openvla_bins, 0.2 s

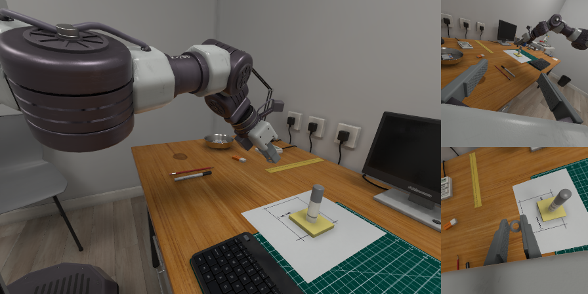R 143 32 545, 57 62 54, 43 32 -84, 22. L -374 -141 755, 92 24 -31, -37 25 -90, 104. Camera 348, 4 -94 -34

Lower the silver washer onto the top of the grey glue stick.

151 137 103 128 138 130 30 128 128 128 128 128 128 255
